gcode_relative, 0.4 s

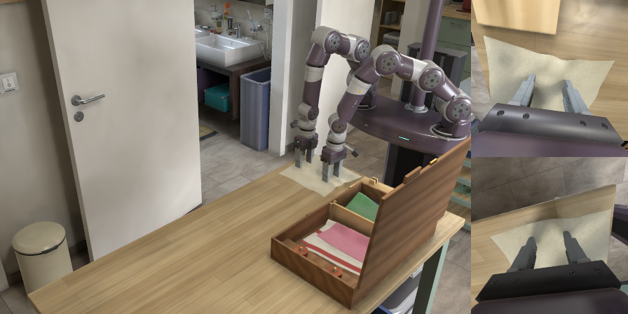R 344 -242 22, 1 0 -100, -100 7 -1, 54. L 354 -99 21, 1 -1 -100, 100 -7 1, 55. Base. Camera 1712 780 953, -61 -64 -47, -72 69 0

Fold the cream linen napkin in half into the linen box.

T1 G91 G1 X0.1 Y-0.3 Z-6.2
T2 G91 G1 X0.8 Y0.9 Z-5.9
